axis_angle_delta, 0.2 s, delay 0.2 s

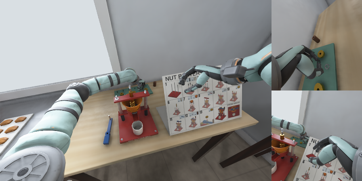R 490 23 1109, -11 49 -86, 85 49 18, 26, tips 13 20 105, 20 59 105, 6 59 105. L 676 297 875, 0 1 -100, -98 18 0, 5, tips 15 -26 90, 16 -49 92, 5 -37 54. Base. Head 28 29. Camera 176 44 1323, 66 41 -63, 46 -88 -9

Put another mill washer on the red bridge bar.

right position: 0.0 0.0 0.0; gripper: 2.6; thumb: 0.0 0.0 0.0; middle: 0.0 -0.1 0.0
left position: -4.9 -3.5 5.4; rotation: -0.22 0.89 -0.40 0.1; gripper: 0.0; thumb: 0.0 -0.4 -0.2; index: 0.1 0.4 -0.2; middle: 0.0 0.0 0.0
base: 0.0 0.0 0.0
head: -0.1 0.0
